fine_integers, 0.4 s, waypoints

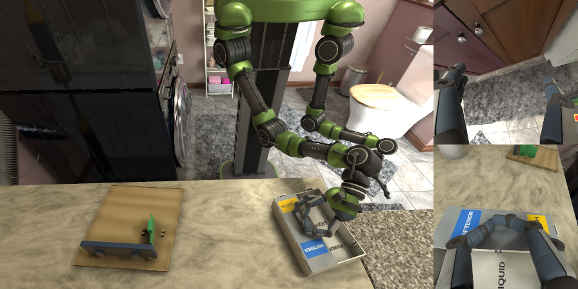R 714 -95 1065, 11 -82 -57, -96 -24 17, 18, tips 0 -24 144, 12 -12 137, -12 34 147. L 489 396 781, 61 2 -79, -37 -87 -32, 126, tips 0 75 145, 12 -74 147, -12 -74 147. Camera 961 -366 1643, -71 7 -70, 10 100 0
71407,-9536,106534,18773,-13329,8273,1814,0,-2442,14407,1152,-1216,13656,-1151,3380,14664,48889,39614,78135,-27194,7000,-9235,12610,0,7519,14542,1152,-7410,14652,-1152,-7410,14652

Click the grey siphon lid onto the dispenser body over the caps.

71405,-9537,104534,18830,-13167,8316,172,0,436,13090,1151,-1616,13556,-1151,47,13656,48911,39540,78175,-27182,7008,-9239,12610,0,7519,14542,1151,-7410,14652,-1151,-7410,14652
